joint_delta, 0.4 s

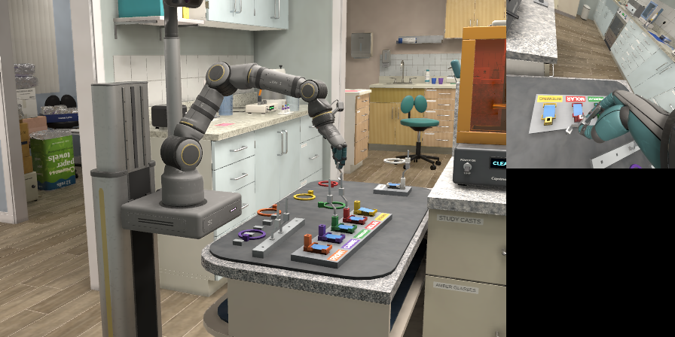R joints -63 30 -70 92 24 54 42, 538 72 184, -2 33 -94, 69 -68 -26, 2, tips 13 30 104, 14 51 105, 5 38 53. Torso joints 476. Base. Camera 973 -1457 481, -41 89 -19, 91 42 -1

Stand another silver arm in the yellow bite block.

R439642435459509544740499t501510497i501491497m500500500 B500500500
